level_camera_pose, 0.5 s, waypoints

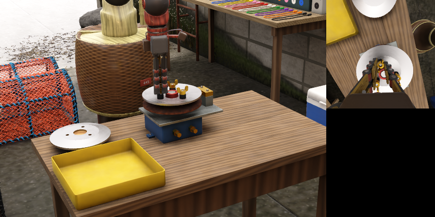R -33 554 1568, 0 100 0, -16 0 99, 18. Base. Camera 727, -2 37 93, 100 4 0
R492638642500600500484500599018 B500500500

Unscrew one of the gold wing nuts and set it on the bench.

R492638642500600499404501527001
